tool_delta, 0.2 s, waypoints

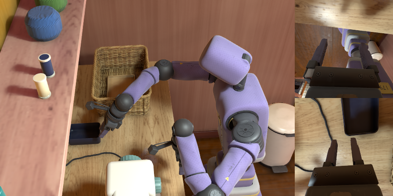R -197 1055 900, -53 85 -3, -5 0 100, 28. L 91 1031 733, 0 100 0, -6 0 100, 68. Camera 1138, -2 70 71, 100 2 0

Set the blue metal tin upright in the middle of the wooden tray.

R520502531500505500500 L500500500500500500500
